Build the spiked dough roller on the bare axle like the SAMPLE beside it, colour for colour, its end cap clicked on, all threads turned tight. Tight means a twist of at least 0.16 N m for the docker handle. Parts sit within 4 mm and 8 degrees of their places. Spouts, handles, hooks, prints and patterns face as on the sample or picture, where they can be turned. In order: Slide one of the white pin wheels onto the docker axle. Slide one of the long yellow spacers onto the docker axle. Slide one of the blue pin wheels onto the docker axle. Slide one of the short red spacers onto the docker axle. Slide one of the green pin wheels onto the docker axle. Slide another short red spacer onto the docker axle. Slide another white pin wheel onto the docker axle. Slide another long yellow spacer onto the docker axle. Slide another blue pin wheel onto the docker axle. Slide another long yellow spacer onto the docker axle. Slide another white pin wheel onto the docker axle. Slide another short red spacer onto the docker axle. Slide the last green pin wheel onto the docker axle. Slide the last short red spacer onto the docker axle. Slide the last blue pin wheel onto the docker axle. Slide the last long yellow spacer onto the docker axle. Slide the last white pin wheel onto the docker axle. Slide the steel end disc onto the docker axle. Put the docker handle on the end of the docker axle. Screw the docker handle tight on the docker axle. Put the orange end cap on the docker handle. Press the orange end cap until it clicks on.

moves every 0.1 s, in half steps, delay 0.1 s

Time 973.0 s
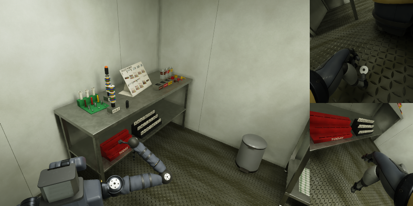C528 R469753521500600500517500599096t515488623i521606624m504606625r487607622l472604602e523749463 L278894433530593477438500421031t516485607i516421608m506456574r490460566l478461560e265784389

hold
L502518500t500498500i500502500
L503536503t501495499i501505499m500500498r500500499l501500498
L505548503t500498500i500502500m499500500r499500500l501500500
L503550503t500501500m500500501r500500501
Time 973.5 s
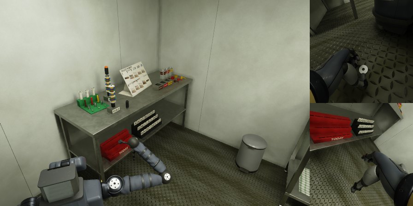C528 R469754521500600500517500599096t515488623i521606624m504606625r487607622l472604602e523749463 L278898433530593477438500421028t516483607i516423608m506456574r490460566l478461560e267788391

L501542502t500502500m500500501r500500501l500500501
L500528502i500499500
L498514501
hold
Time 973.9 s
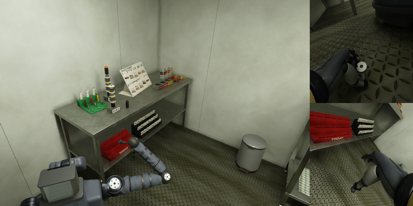C528 R469753521500600500517500599096t515488623i521606624m504606625r487607622l472604602e523749463 L279907434530593477438500421028t516483607i516424608m506456574r490460566l479461560e272797396

hold
hold
Lt499500500
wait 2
Lt500492500i501508500
L500500500t500488500i501512500
Lt501489500
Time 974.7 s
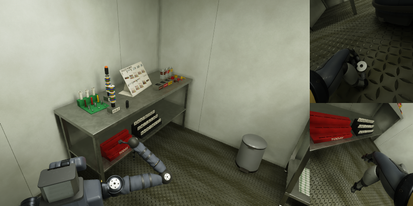C528 R469754521500600500517500599096t515488623i521606624m504606625r487607622l472604602e523749463 L279907434529593477438500421023t517480607i517427608m506456574r490460566l479461560e272797396

Lt500494498i501506497m500500499r500500499l500500499
Lt501486494i503513493m500500497r500500497l501500497
Lt502478490i504519488
Lt502482493i503515492m500500497r500500497
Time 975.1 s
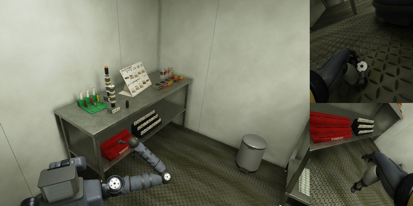C528 R469754521500600500517500599096t515488623i521606624m504606625r487607622l472604602e523749463 L279907434529593477438500421018t517477607i518431607m506456572r490460564l479461558e272797396

Lt502484494i502515494m500500497r500500497l501500497
Lt501488496i501510496m500500497
Lm500500497r500500497
Lm500500497r500500497l500500498
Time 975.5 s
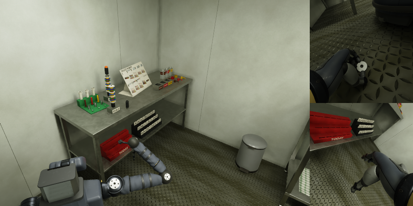C528 R469754521500600500517500599096t515488623i521606624m504606625r487607622l472604602e523749463 L279907434529593477438500421018t517476607i517431608m506456569r490460561l480461555e272797396

L500498500i502511496m500500497l500500498
L500494498m500500497r500499497l500500498
L500488498
L500482500502500500500m500499498l500499499e494490482
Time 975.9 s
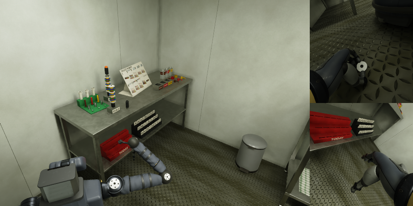C528 R469754521500600500517500599096t515488623i521606624m504606625r487607622l472604602e523749463 L279906433530593477438500421018t516476607i517431608m506456565r491460558l479461553e272797395

L500484500e496492483
Lm500499498r499499499
hold
Lr499499499l500499499
hold
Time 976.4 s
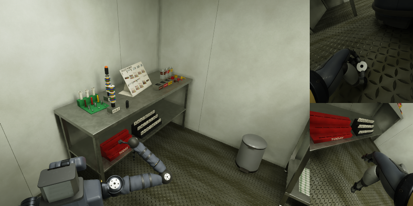C528 R469754521500600500517500599096t515488623i521606624m504606625r487607622l472604602e523749463 L279904433529593477438500421018t516476607i517431608m506455562r490458556l478459551e271795392

hold
L500474502500498500500r500498499l500499500
L499444504502496500500
L494420509502494500500
L491406518500490500500
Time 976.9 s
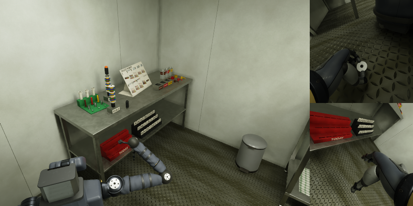C528 R469754521500600500517500599096t515488623i521606624m504606625r487607622l472604602e523749463 L279896434530593479440501420018t516476607i517431608m506455562r490457556l478458551e268789389

L489402528500488498500t502487495i502512495
L487404536500486498500t502485494i502514494
L485406542498484500500t503482492i503516492
L484408546500484500500t502480491i503518491
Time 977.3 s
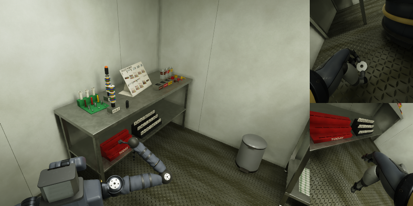C528 R469754521500600500517500599096t515488623i521606624m504606625r487607622l472604602e523749463 L276874441531593481448501415018t517476607i517431608m506455562r490457555l478458551e262772383

L486410548500484498500t503478490i504520490
L488410548500484498500t503476488i504522488
L488410548500484500500
L488410548500482500500
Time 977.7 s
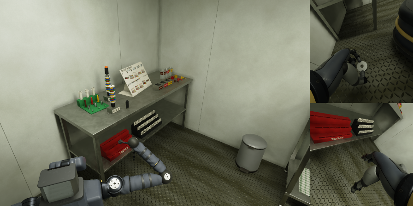C528 R469754521500600500517500599096t515488623i521606624m504606625r487607622l472604602e523749463 L273854452534593485459501409018t516476607i521431608m506455562r490457555l478458551e259760381

L488410547500482498500
L491408545500482498500
L493408544500482500500
L496406540500482500500
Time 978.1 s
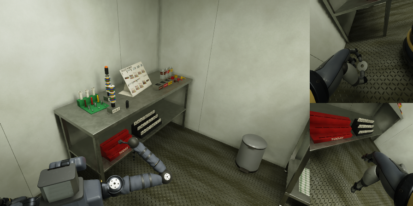C528 R469754521500600500517500599096t515488623i521606624m504606625r487607622l472604602e523749463 L271833462536593490472501404017t516475607i524431608m506455562r490457555l478458551e259750379

L496404538500480500500t505477489i498523487
L497402536500480498500
L498402532500482498500e506482485
L501402529500484500500e506486485
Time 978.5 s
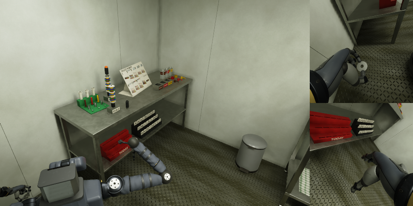C528 R469754521500600500517500599096t515488623i521606624m504606625r487607622l472604602e523749463 L270812471537593496486501401018t519475608i518431608m506455562r490457555l478458551e260742377

L502400525500484500500i504521489e506480491
L502400523500484500500
L503400519499486498500
L502396515500488498500
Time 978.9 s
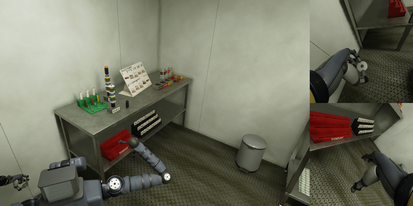C528 R469754521500600500517500599096t515488623i521606624m504606625r487607622l472604602e523750464 L271790477536593500498501400018t519475608i519430608m506455562r490457555l478458551e261738374

L504400509500488500500
L505402505500490500500
L504420501500492500500
L502442499500494500500
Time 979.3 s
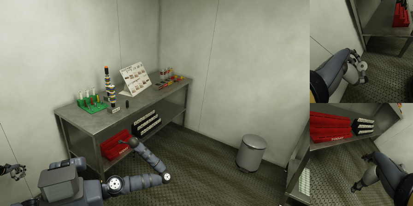C528 R469754521500600500517500599096t515488623i521606624m504606625r487607622l472604602e523750464 L271768478536593503507501400018t519475607i519430608m506455562r490457555l478458551e261738375

L500470498
hold
L500500500
hold
hold
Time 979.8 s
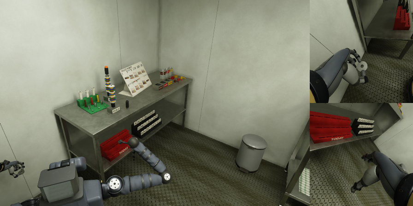C528 R469754521500600500517500599096t515488623i521606624m504606625r487607622l472604602e523750464 L271762478536593504509501400018t519475607i519430608m506455562r490457555l478458551e261740376

R500496500e501494496 L500496500e500494500
R500490500e501488496 L500490500e500488500
R500486500e500482498 L500484500e500484500
R500480500e500478500 L500480500e500478500
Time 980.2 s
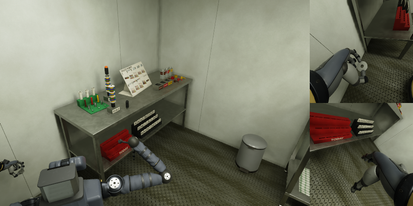C528 R469752521500600500517500599096t515488623i521606624m504606625r487607622l472604602e523748463 L271761478537593504509501400018t519475607i519430608m506455562r490457555l478458551e260738376

R500472500e500472500 L500472500e500470500
R500466500e500466500 L500464500t502479489i501520489e500464500
R500460500e500462500 L502460500t502484492i501516492m500500499l500500499e500464502
R500454500e499458504 L500456500t501488495i501511495r500499499l500499499e499466504
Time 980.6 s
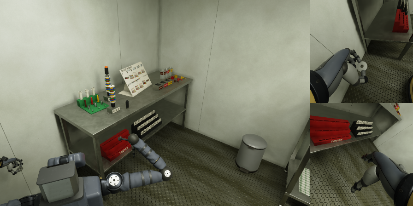C528 R469745521500600500517500599096t515488623i521606624m504606625r487607622l472604602e523742464 L271754478536593504509501400018t519475607i517431608m506455562r490457555l478458551e260732376

R500452500e498460508 L500452500t500489495i501510496r500500499e497472505
R500458500e499462504 L500458500l501500500e497468503
R500458500e500458500 L500458500m500500501r500500501e500460502
R500456498e500456500 L500456500e500458500
